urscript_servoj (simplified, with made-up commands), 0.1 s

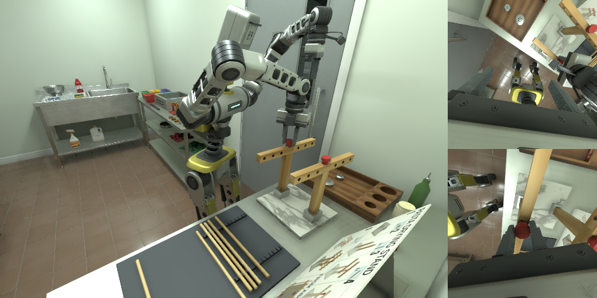R joints 135 15 -121 101 -48 71 154, 386 -35 280, 0 -1 -100, 100 5 0, 28. L joints 157 22 -126 79 -32 103 -137, 380 136 501, 0 0 -100, 0 -100 0, 110. Torso joints 480. Base. Camera 604 -780 602, -52 73 -44, 81 58 0
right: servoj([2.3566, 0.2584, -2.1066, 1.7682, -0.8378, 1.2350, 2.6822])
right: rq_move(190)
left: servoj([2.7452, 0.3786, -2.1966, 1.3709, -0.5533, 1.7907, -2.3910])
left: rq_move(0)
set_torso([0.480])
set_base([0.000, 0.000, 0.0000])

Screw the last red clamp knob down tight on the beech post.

right: servoj([2.3580, 0.2587, -2.1056, 1.7671, -0.8363, 1.2372, 2.6814])
right: rq_move(155)
left: servoj([2.7457, 0.3791, -2.1966, 1.3720, -0.5533, 1.7903, -2.3905])
set_base([0.000, 0.000, -0.0001])
